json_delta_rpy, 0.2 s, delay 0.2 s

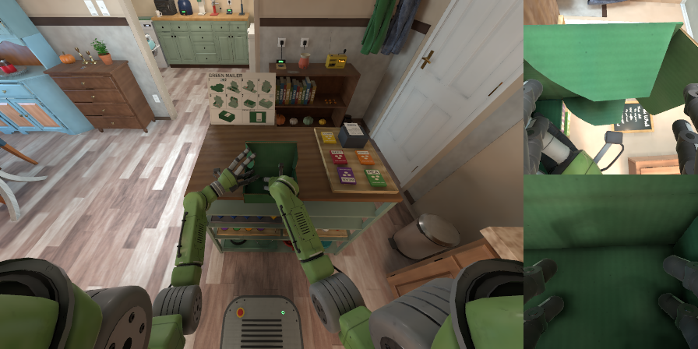R 599 -74 929, 68 -1 -73, -1 -100 0, 88, tips 18 -52 147, 18 52 146, -18 51 147, -18 -52 146. L 592 41 1056, 64 -76 10, -6 8 99, 120, tips 19 69 149, 18 -66 150, -18 -66 150, -18 67 150. Base. Head 0 50. Camera 105 1 1577, 64 0 -77, 0 -100 0

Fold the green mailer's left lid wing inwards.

{"right": {"middle": {"middle_x": 0.0, "middle_y": 1.2, "middle_z": 0.1}, "ring": {"ring_x": 0.0, "ring_y": -1.3, "ring_z": -0.1}}, "left": {"position": {"x": 1.9, "y": 19.8, "z": -3.9}, "rotation": {"roll": 3.0, "pitch": -3.7, "yaw": -6.0}, "grip": 1.00, "thumb": {"thumb_x": 0.0, "thumb_y": -2.9, "thumb_z": 0.2}, "index": {"index_x": 0.0, "index_y": 4.3, "index_z": 1.3}}, "base": {"forward": 0.0, "left": -0.1, "turn_left": 0.0}}
